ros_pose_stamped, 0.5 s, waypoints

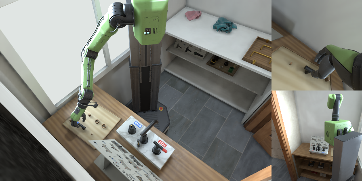R 375 -494 93, 1 -8 -100, 69 -72 7, 33, tips 15 23 124, 24 71 125, 7 71 125, -10 40 66. Camera 979 -144 1160, -61 3 -79, 9 99 -3
pose: {position: {x: 0.3753, y: -0.4936, z: 0.0930}, orientation: {x: 0.927, y: 0.373, z: -0.008, w: 0.039}}
gripper: {position: 0.0327}
thumb: {thumb_x: 0.0151, thumb_y: 0.0230, thumb_z: 0.1242}
index: {index_x: 0.0235, index_y: 0.0707, index_z: 0.1254}
middle: {middle_x: 0.0067, middle_y: 0.0707, middle_z: 0.1250}
ring: {ring_x: -0.0104, ring_y: 0.0402, ring_z: 0.0660}

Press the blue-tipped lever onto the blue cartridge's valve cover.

pose: {position: {x: 0.3752, y: -0.4959, z: 0.0777}, orientation: {x: 0.922, y: 0.386, z: 0.003, w: 0.039}}
gripper: {position: 0.0326}
thumb: {thumb_x: 0.0157, thumb_y: 0.0235, thumb_z: 0.1244}
index: {index_x: 0.0235, index_y: 0.0709, index_z: 0.1255}
middle: {middle_x: 0.0068, middle_y: 0.0708, middle_z: 0.1249}
ring: {ring_x: -0.0103, ring_y: 0.0402, ring_z: 0.0653}
